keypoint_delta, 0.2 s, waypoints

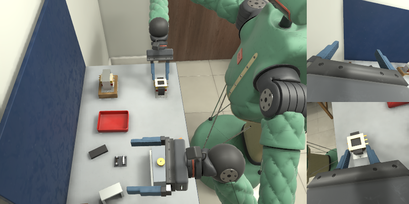R 32 803 736, 4 75 -66, -100 0 -6, 48. L -44 551 228, -100 7 1, 1 9 100, 110. Camera 852, 0 80 60, 100 0 0

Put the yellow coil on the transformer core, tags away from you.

R500503499488500500512501501 L500500500501500500500500500
